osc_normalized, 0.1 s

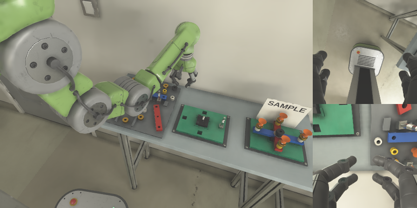R 539 -448 119, 14 -4 -99, 19 98 -1, 27, tips 18 -22 147, 18 22 146, -18 21 147, -18 -21 147. L 415 94 168, 0 0 -100, 17 -98 0, 126, tips 18 74 147, 18 -74 147, -18 -74 147, -18 74 147. Base. Camera -157 -431 721, 67 10 -74, 15 -99 0

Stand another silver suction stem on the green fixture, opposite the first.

[0.085, 0.114, 0.001, -0.010, -0.020, -0.002, 0.57, 0.000, 0.000, 0.000, 0.000, 0.000, 0.000, 0.000, 0.000, 0.000, 0.000, 0.000, 0.000, 0.000, 0.000, 0.000, 0.000, 0.000, 0.000, -1.00, 0.000, 0.000, 0.000, 0.000, 0.000, 0.000, 0.000, 0.000, 0.000, 0.000, 0.000, 0.000, 0.000, 0.000, 0.000]
